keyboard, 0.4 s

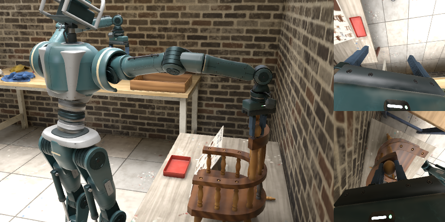R 323 437 1061, 0 100 0, -94 0 -33, 29. L -282 298 1896, 0 100 0, -83 0 56, 110. Base. Camera 965, 0 32 95, 100 0 0

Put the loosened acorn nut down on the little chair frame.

R> a1 q51 x29
